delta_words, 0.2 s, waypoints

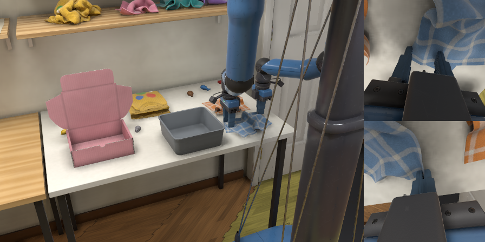R 345 780 1507, 0 100 1, -37 -1 93, 3. L 188 789 1427, 0 100 0, 30 0 -95, 43. Base. Camera 1584, -1 48 88, 100 3 0

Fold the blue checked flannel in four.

R right 0 open 1 L down 2 B500500500
